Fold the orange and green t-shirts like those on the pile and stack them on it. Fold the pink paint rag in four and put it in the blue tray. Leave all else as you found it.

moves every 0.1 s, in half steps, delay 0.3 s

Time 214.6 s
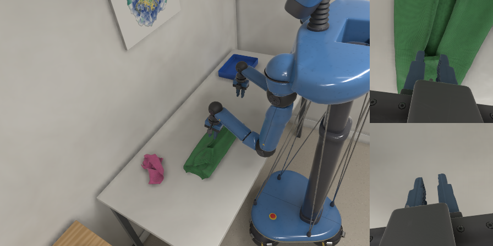C544 R546814623494600503415493552022e608776570 L494807529485598509584517449022e558778473

hold
hold
hold
hold
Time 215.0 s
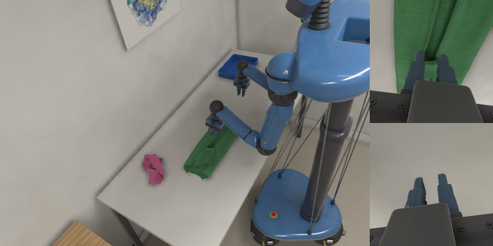C544 R546814623495600504415494552022e608776571 L494808529485598509584517449022e559778474

hold
hold
hold
hold
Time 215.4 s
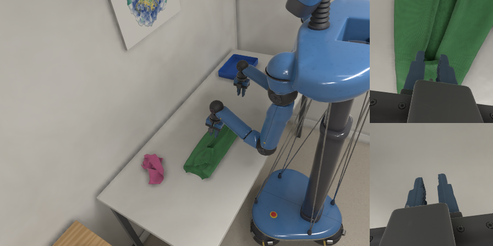C544 R547814624494600503415493552022e608776571 L495807530485598509584517449022e559778474

R497500482498514502517 L505502518500486500517
R497502462496528506500 L511506537502472498500
R495502456494534506500 L513508541502466498500
R493502455494534506500 L511508541500466498500
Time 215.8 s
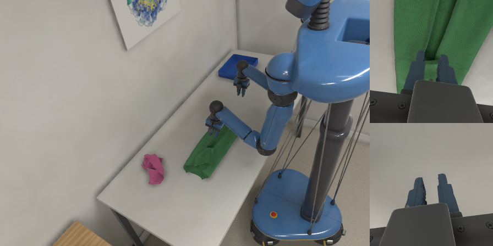C544 R546814622494600503417493556022e609776570 L495808531485598509586517452022e558778474

R494502453494534506500 L509506541502466498500
R495502456494534506500 L511506539502466500500
R495502456496534506500 L511506541502468500500
R493502455496532506500 L511508541502468498500
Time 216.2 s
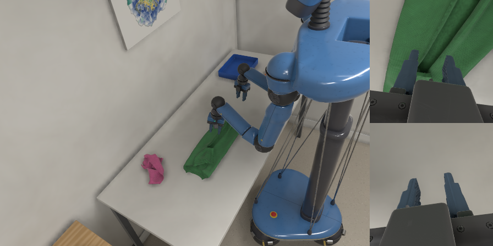C544 R545814612490600501435493576039e613777566 L497810540485599506596516477039e556777479

R495502456494532506500 L511506541502466498500
R495502458494534506500 L511508541502466498500
R495504458494534506500 L511508541502468498500
R493502455493534508500 L513506541502468498500
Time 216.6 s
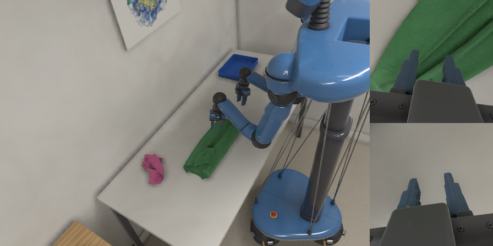C544 R544815602486599500457494590039e617778561 L500811549484599503599516502039e554775485

R493502455494532506500 L513506541502466498500
R495502456494532506500 L511506541502466498500
R495502458494534506500 L511508539502466498500
R493502457496534506500 L511508541502468500500
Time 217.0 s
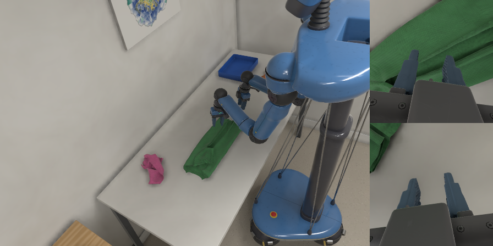C544 R542816592482598500482497598039e622779558 L502813559485599500595515528039e552773492

R493502457496532506500 L511506541502468500500
R495502456494534506500 L513506541502466498500
R495500456493534508500 L513506541502466498500
R495500458493532508500 L511506541502468498500
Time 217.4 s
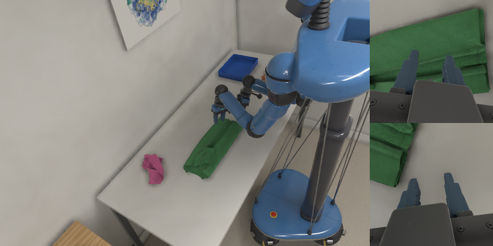C544 R541816582478597502508500600039e627779555 L505815568486599497585514551039e550770500

R495502458494532506500 L511506541502468498500
R493502457494534506500 L513508541502466498500
R495502458494534506500 L513508541502466498500
R495502460494532506500 L511506537502470498500
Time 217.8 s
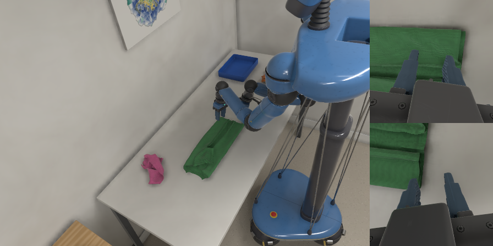C544 R540816573474596504533505594039e631779554 L507816577488599495569512571039e549765508

R496500476496518504500 L506502523502482500500
R501500492 L501500508
R500500498500500500500
R500500500
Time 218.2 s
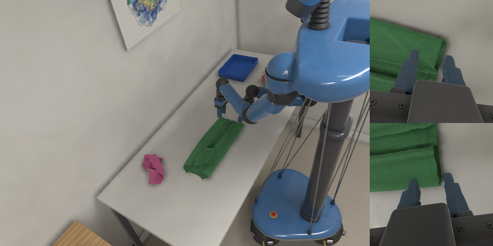C544 R539817565471596506552510585039e633779555 L510818584490599494553511584039e547761515

R500506500 L500504500
R500534502 L500534500
R500562504 L500560502
R500556502 L500556502
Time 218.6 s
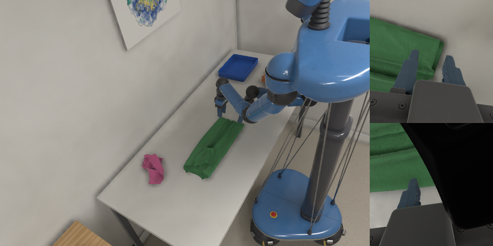C544 R539818565471596506552510585039e633779555 L510818584490599494552510585039e547761515

R500534500 L500534502
R502514500 L500514500
R502504500 L500506498
hold
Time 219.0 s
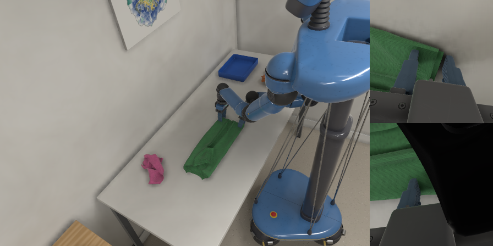C544 R538828565471596506552510585039e635779555 L510829585490599494552511584039e547759516

hold
R500506496498502500461 L498506496498500500461
R497506492 L497506492
R495506490 L495506488
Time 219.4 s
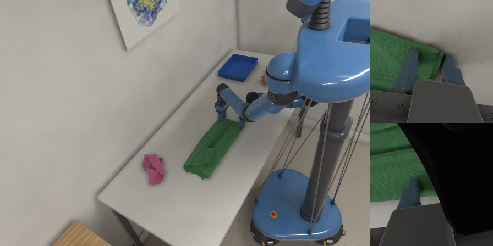C544 R539828565471595506552510585039e635779555 L510829585490599494552510585039e547760516

R493506487 L493506485
R491504487 L491506483
R495504490 L491506485
hold
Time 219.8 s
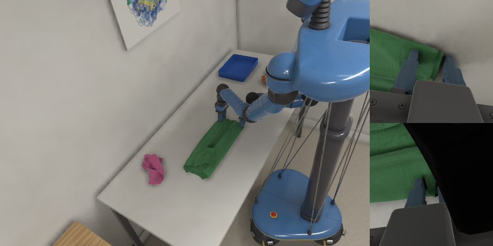C544 R538828564471595506552511584009e634779555 L509829584490599494552510585029e547760515

R500504500
L500506498
hold
hold
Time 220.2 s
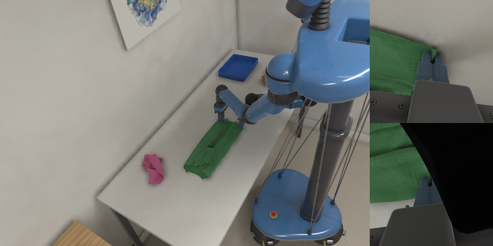C544 R537828562471595506552511584004e634779555 L508829582490599494552511585005e547761514

hold
hold
R493478489504500500500 L493480487510500497500
R486452479508500505500 L486450475521500494500
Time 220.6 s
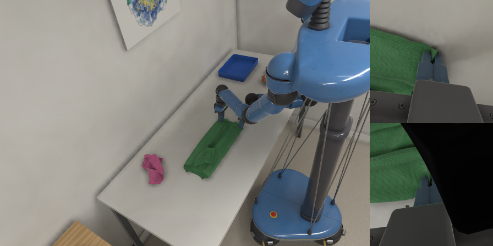C544 R537828562471595506552511584004e634779555 L508829582490599494552511584005e547761514

R482438473508500507500 L482436469525500494500
R484436471508500507500 L482432469525500494500
R484436471508502507500 L484432471520500496500
R482436471506502506500 L484434471516500497500
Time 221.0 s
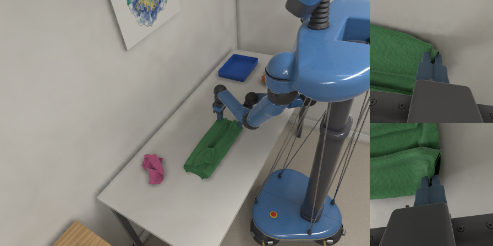C544 R534820559468594510552509585004e632779556 L505820578493600506552498585004e547767504

R482434473506500506500 L482436471514500497500
R482436473506500506500 L480436470514498495500
R482436471506500506500 L482436469514498495500
R484440471506500506500 L484438471514500497500
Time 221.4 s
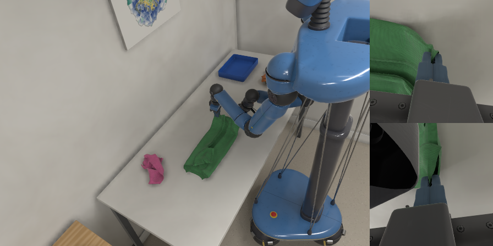C544 R531806552463592515552508585004e627779555 L502806572496598520552485584004e547770496

R491464483 L489462483508500499500
R496488496
hold
hold
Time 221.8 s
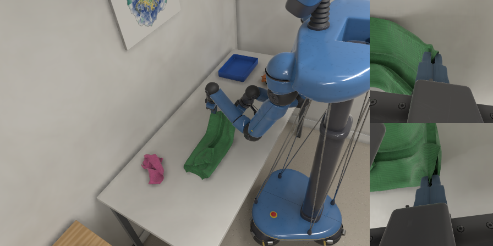C544 R528794547459590518552507585004e620779554 L498794566498596529551476583004e545771493

L502500500502500500500
hold
B500502500
B500508500
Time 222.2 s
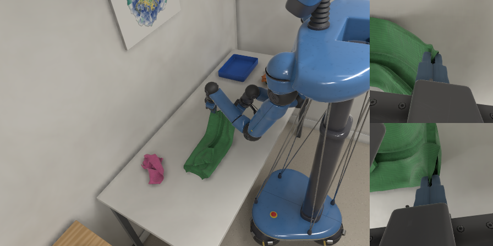C544 R527794547459590518552507585004e620779554 L498794567498596529551476583004e546771493

B500518500
B500529500
B500539500
B499546500
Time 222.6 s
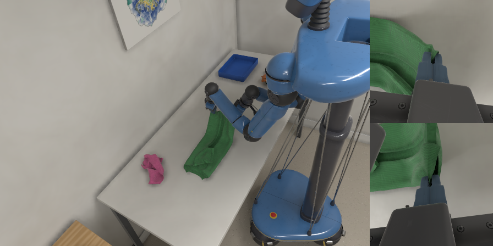C544 R526794545459590517552508585004e618779551 L497794564498596529551476583004e544771490

B499551500
B499554500
B500555500
B500554500
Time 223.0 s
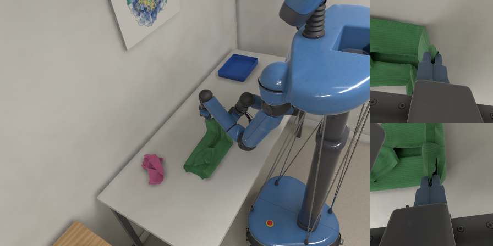C544 R515794527459590518552507585004e608779534 L486794546498595530551476582004e534771473

B500552500
B499548500
B499542500
B500534500
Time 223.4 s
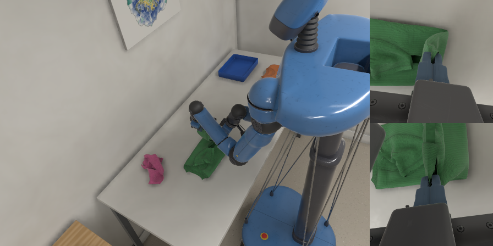C544 R502794506459590518552507585004e595779513 L473794526498595530551476582004e521771452

B500525500
B500515500
L502500506
hold
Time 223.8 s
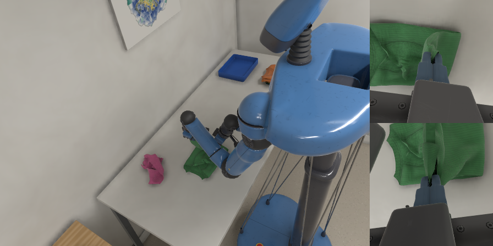C544 R494794492459590518552507585004e586779500 L465794512498595530551475582004e512771439

hold
hold
hold
hold
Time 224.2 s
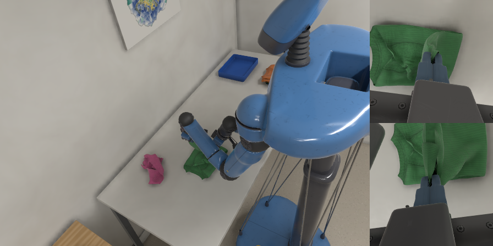C544 R494794492459590518552507585004e586779499 L464794512498596529551476583004e512771438

hold
hold
hold
hold
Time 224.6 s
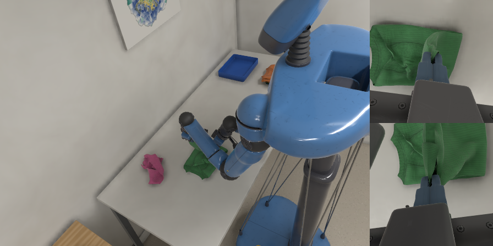C544 R493794492459590518552507585004e586779499 L464794511498595530551475582004e512771438

hold
hold
hold
hold
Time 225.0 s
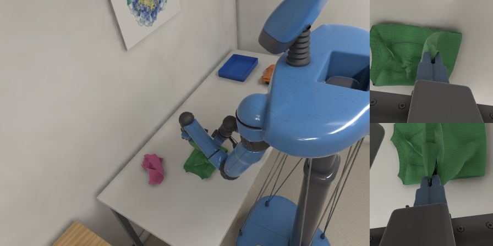C544 R493794492459590518552507585004e586779499 L464794511498596530551476582004e512771438

R500502498 L498502498
R491518485500500498500 L491518485502500498500
R480536472502500496500 L484536471502502494500
R477544466 L479544464502502494500
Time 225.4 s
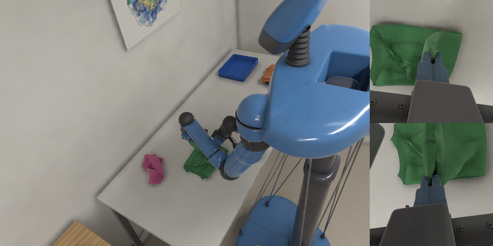C544 R493794492459590518552507585004e586779499 L464794511498596530551476582004e512771438

R477546464502500498500 L477546462502500494500
R480548468502500496500 L480548466504500494500
R482548473502500496500 L484550473504502494500
R484552475502500496500 L486552475502502494500
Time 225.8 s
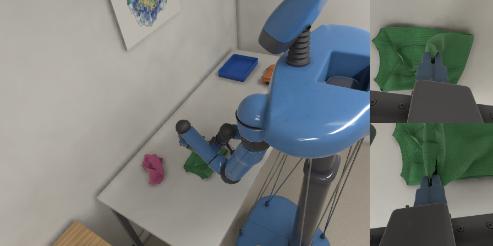C544 R488803485461590519553504585004e582778497 L460803504502595531551472582004e512773432

R486554477 L486554477502500494500
R487554483500500498500 L487556481502500496500
R491554487500500496500 L491554485502500496500
R496532494 L496532494
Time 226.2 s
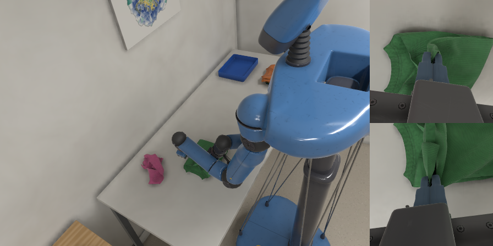C544 R485815479464591521553501585004e579778495 L456815498507594533550468580004e512774428

R500510498 L500510498
hold
hold
hold
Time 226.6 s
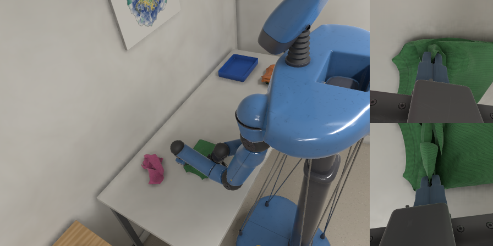C544 R483823477466592521553500585004e577777494 L455823496509594534549466580004e513774427

hold
R496502498 L496502494502502498500
R494504494496500502500 L493504489504502496500
R495504490494500504500 L491506487504500496500
R497504492494498502500 L493506487504498498500
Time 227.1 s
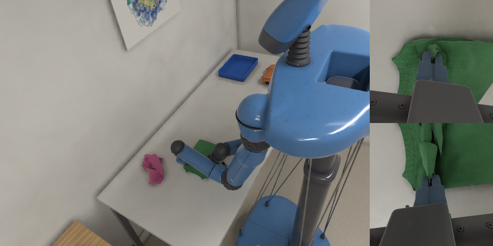C544 R483823477466592521553500585004e577777494 L455823496509593534549466580004e512774427

hold
R500500498 L500500498
hold
hold
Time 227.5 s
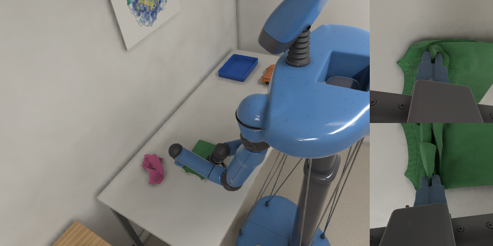C544 R482824476464592517552505585004e577777494 L453824493511592537549463579004e512775425

R500500500500500500519 L500500500500500500518
hold
hold
hold
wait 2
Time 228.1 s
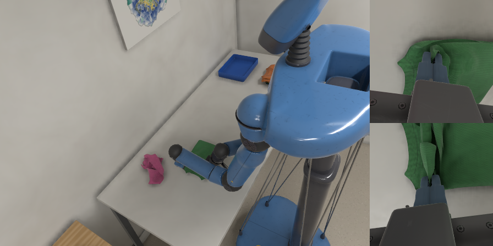C544 R482824476464592517552505585005e577777494 L453824493510592537549463579004e512775425

hold
hold
hold
hold
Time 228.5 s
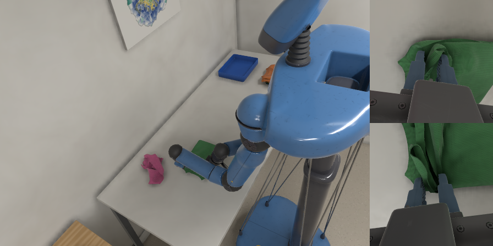C544 R482824476464592517552505585023e577777494 L453824493510592537549463579022e512775425

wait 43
R498502496498500502500 L498502496502500498500
R495506492494500504500 L495506492504500496500
R489508483492500503500 L489508483504500496500
R484506475492500501500 L484506475506500496500
R482504471492500501500 L482504471506500496500
R482502471492500503500 L480502468506500496500
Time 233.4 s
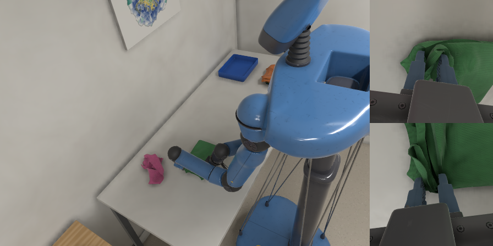C544 R481825474463592513552509585023e577777494 L452825491512591539548460578022e512775424

R486492475494500504500 L484492473
R487476481496500502500 L490478479502500498500
R496460494500500500500 L501462492500502500500
R509448509506500498500 L510448507496500504500
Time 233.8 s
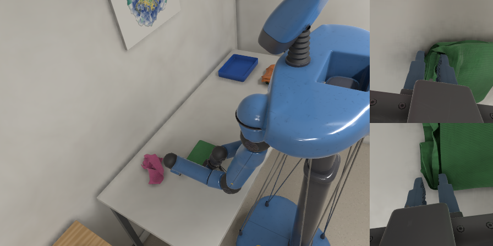C544 R477825467461592508552514584023e574777493 L448825485514589543547455576022e510775422

R518442523510500497500 L518442521492500505500
R525438536514500495500 L525438534489500507500
R522454532512500495500 L522454530492500505500
R509480515 L509480513
